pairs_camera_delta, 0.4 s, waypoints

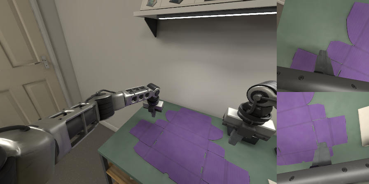R 344 178 413, 3 83 56, 81 30 -50, 0. L 98 147 724, 12 75 65, 91 18 -37, 0. Base. Head 33 29. Camera 535, 0 -88 -48

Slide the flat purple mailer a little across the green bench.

R: position x=+65 y=+40 z=+66 rotation rx=-1.1 ry=-0.6 rz=+0.0 | L: position x=+0 y=+0 z=+0 rotation rx=+0.0 ry=+0.0 rz=+0.1 | base forward=+1 left=+0 turn_left=+0.0
